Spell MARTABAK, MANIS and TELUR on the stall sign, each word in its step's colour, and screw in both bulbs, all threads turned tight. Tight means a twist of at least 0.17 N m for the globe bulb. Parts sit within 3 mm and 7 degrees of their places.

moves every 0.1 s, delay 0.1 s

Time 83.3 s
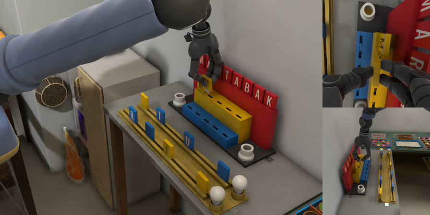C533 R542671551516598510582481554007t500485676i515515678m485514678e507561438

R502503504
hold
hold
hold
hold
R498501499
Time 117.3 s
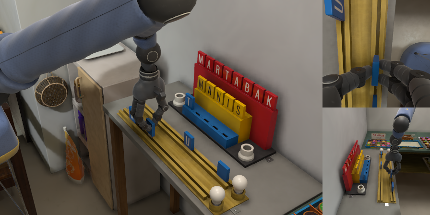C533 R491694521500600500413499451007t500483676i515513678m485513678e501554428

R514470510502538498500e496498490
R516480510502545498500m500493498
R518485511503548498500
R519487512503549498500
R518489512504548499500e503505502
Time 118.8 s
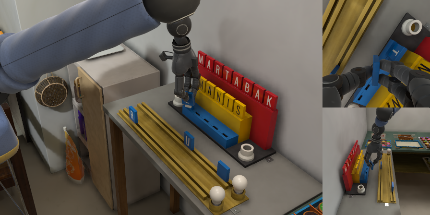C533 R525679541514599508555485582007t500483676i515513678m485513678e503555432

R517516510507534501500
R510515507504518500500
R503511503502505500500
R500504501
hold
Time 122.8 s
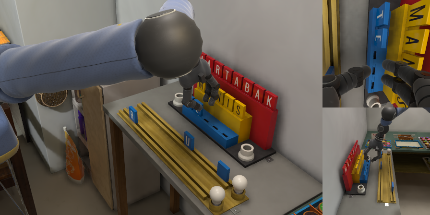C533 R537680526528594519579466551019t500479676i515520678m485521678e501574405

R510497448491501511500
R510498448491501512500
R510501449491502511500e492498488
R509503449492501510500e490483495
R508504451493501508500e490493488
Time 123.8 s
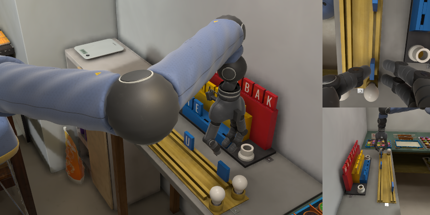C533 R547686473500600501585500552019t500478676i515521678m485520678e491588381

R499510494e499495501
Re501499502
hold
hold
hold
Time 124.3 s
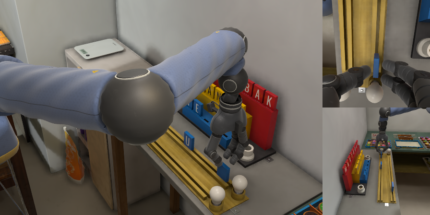C533 R548692469500600500585500552019t500478676i515521678m485520678e489586380

hold
hold
R499498501
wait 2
R499507500500499500500e500496501
R498516500t500504500i500496500m500496500e500488505
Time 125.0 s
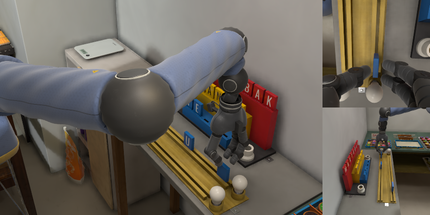C533 R548691469500600500585500552019t500478676i515521678m485520678e489586380

R498517499t500505500i500495500e500484507
R499513500501500500500t500505500i500495500m500496500e500485507
R499506500t500505500i500495500m500496500e499486506
R498502500t500505500i500495500m500496500e499489505
R499498500t500501500i500499500m500499500e499491504
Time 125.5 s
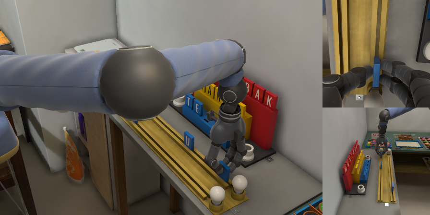C533 R548699469500600500585500553009t500484677i515516678m485516678e489576385

R499497500t500504498i500497499m500498499e499491504
R499492500t500507496i500495497m500495497e498492502
R498483501500498500500t500509496i500493497m500494497
R496472508500492499500
R495464517500483499500m500493498
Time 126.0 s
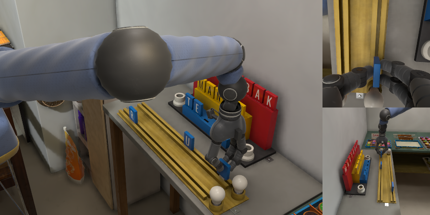C533 R548696469500600500584500554007t500485676i515515678m485515678e488570387

R493468525501468498500
R493477530501455497500
R492484531500451497500e504484519
R492486532500450497500e504486519
R493488532499449496500
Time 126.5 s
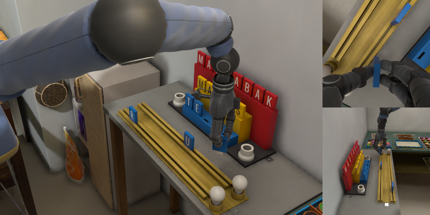C533 R545682483504600502533497594007t500485676i515515678m485515678e486557395

R493490532499449496500
R492492534499449496500
R492493534499448495500
R492495534498448494500
R493496534498449494500e501482529
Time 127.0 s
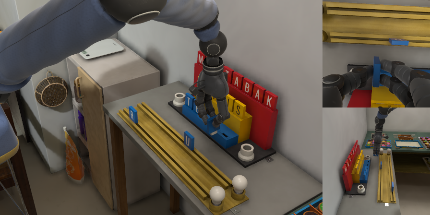C533 R541678502508600504439501579007t500485676i515515678m485515678e487545410

R493498534497449494500
R493500534496449494500
R493503534496449494500
R494506533496450493500
R496512530497459494500e513508523
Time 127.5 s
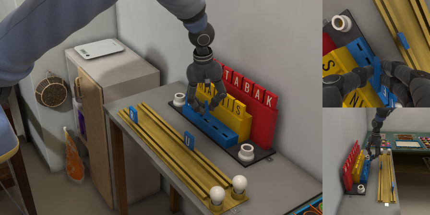C533 R538678522513599507401514492007t500485676i515515678m485515678e488534430

R498516527498471496500e519518517
R501516516499485498500e516516512
R501511507500495499500
R499504502
hold
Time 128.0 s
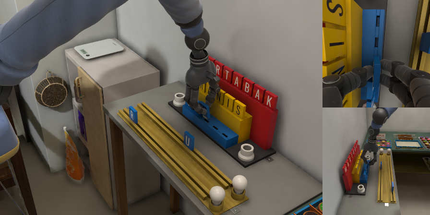C533 R538687534515598509417518447007t500485676i515515678m485515678e493538440

hold
hold
hold
hold
R499501500
R500504499500500499500
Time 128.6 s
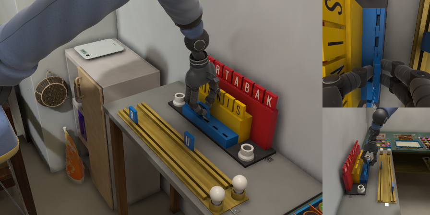C533 R538687534515598510417518448007t500485676i515515678m485515678e494538440

R501506500
R501506501
R501504501502500497500
R500502501503500495500
R500501501504500493500
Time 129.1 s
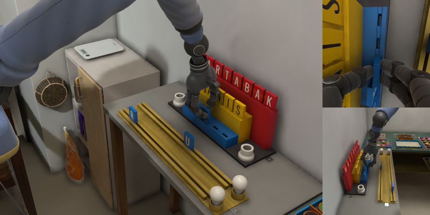C533 R540691534518598511417522448007t500485676i515515678m485515678e495540440

R501501502505500491500
R501502502505500492500
R501502502504500495500
R501501501502500497500
R500500501501500498500m500496499
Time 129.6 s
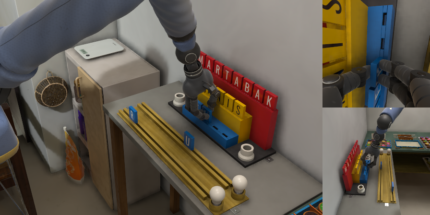C533 R541693535529594518421534450008t500483677i515514677m485514677e496543436

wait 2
R499499500t500508497i500497500m500497500
Rt500503499i500499500m500499500
R500498500t500499500i500501500m500501500
R499497500t500498500i500502500m500502500
R499497500t500497500i500503500m500503500
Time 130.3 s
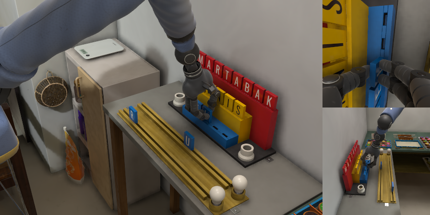C533 R541692535530593519421535450010t500481678i515514677m485514677e496543435

R499495500t500497499i500504500m500504500
R498490500i500503500m500503500
R496485498
R488480491498500503500i500501501m500501501
R480476482496500506500i500501501m500501501
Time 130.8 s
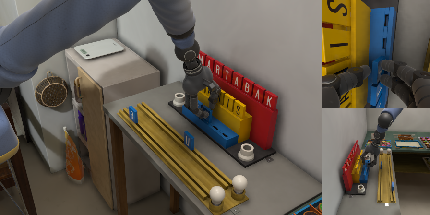C533 R540689534530593519421536450018t500478677i515518677m485519677e494541433

R476480471494500509500
R475488464492500512500t500501500i500501500m500501500
R478499461491500514500
R481509462491500514500
R486517468492501512500
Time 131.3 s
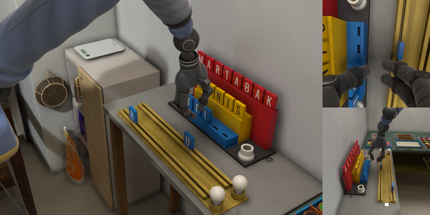C533 R528682518513599508416515447019t500478677i515520678m485520678e487536423

R491519477494501509500
R494517487496500505500
R496511495
R498504498
R498500499
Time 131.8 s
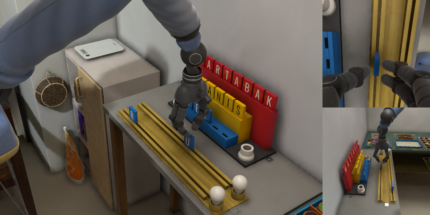C533 R524691507499600500415499447019t500479677i515520678m485520678e490540424

hold
hold
R500507500
R500516500t500505500i500496500m500496500
R500517500t500506500i500495500
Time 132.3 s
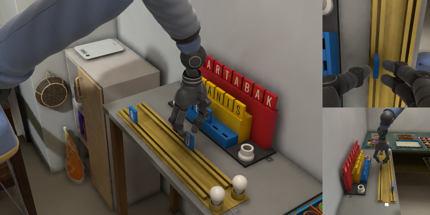C533 R524694507499600499415499447019t500479677i515520678m485520678e491541425

R499514500t500506500i500495500m500495500
Rt500506500i500495500m500495500
R498498500t500501500i500499500m500495500
R498490500t500504498i500498499m500498499
R500481501t500507497i500495498m500497498
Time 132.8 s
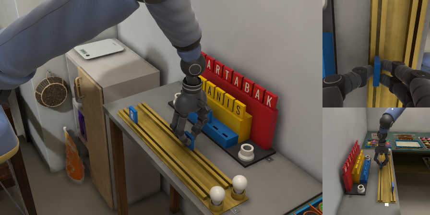C533 R524699507499600499415499447009t500484678i515516679m485515679e493544426

R506469506t500510495i500493497m500495497
R513461512501500499500t500509496
R523466521503500494500i500492497m500493497
R531479526506500490500e499496507
R533497526506500490500m500493498e508506508
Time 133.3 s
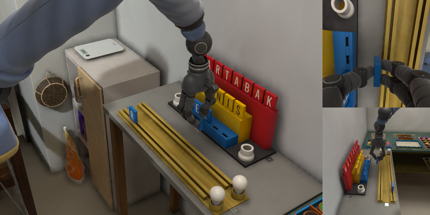C533 R533683514505600503415506447007t500486676i515515678m485516678e488537426

R529509521505500491500e513513508
R520512514504500494500e512513506
R510508508
R503503503
hold
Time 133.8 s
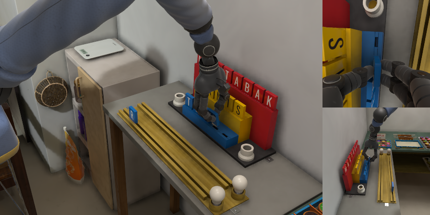C533 R545687523515598509417518448007t500486676i515515678m485516678e492540431

hold
R499505500
R501511501501500499500
R501509501502500497500
R500503501503500495500
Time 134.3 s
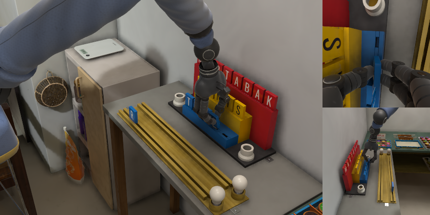C533 R546690523517598511417520448007t500486676i515515678m485516678e494542431

R500501501505500493500
R502501502506500492500
R502502502505500493500
R501503502503500494500
R500502502
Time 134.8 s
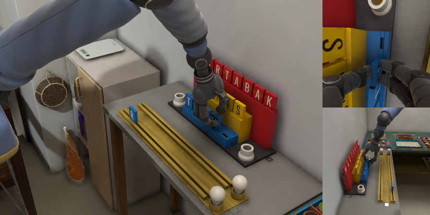C533 R547692524528594518420533450008t500484677i515514677m485515677e494546425

Rt500511496i500495499m500495499
R500500501501500499500
hold
hold
R499499501t500509496i500497499m500497499
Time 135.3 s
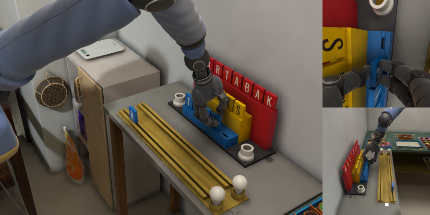C533 R547692524530593519421536450008t500483678i515514677m485514677e495546424

Rt500503499i500499500m500499500
R500498501t500499500i500501500m500501500
R499497501t500498500i500502500m500502500
R499496500t500497499i500503500m500503500
R499495500t500496499i500504500m500504500
R498489500
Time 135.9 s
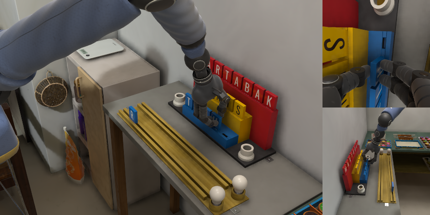C533 R548692524530593519421536451014t500480678i515517677m485517677e494546423

R494483499m500501501
R479478498i500501501m500501501
R463477499i500501501
R453480504499500501500t500501500
R449485510497500503500m500501500
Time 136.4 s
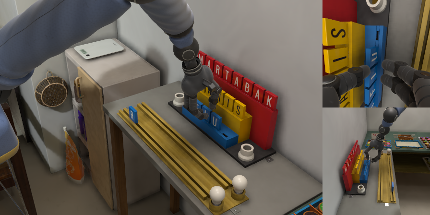C533 R537682524530593520421536451020t500477677i515520678m485519678e489541419

R448490514495500507500
R448493517493499511500e502490527
R449496518492499512500e509499527
R450499519492500513500e515507527
R450501520492500513500e519513529
